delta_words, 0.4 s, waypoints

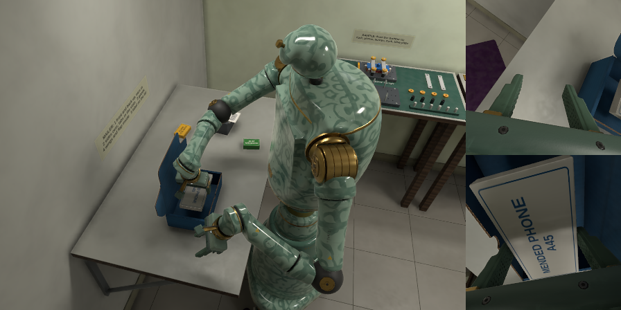R -133 1048 853, 6 96 28, -98 0 20, 85. L -102 1004 589, -58 81 8, -10 -17 98, 55. Base. Camera 1145, 0 71 70, 100 -1 0

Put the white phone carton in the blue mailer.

R left 2 down 62 tipaway 0 close 2 L up 1 tipaway 0 B500500500
